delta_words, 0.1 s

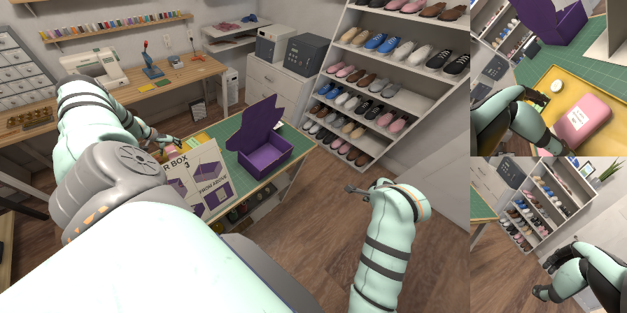R 423 486 232, 15 98 14, 72 -20 66, 30, tips 12 18 104, 18 60 105, 3 60 105. L -316 628 534, -2 100 -4, -84 -4 -54, 81, tips 13 10 104, 18 -88 105, 3 -89 105. Base. Head 41 52. Camera 713, 0 79 62, 100 0 0

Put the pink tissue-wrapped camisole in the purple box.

R away 1 open 1t500500500i500501501m500500500 L down 33 away 2 tipaway 0 close 4t500496501i500505501m500504500 B500500500
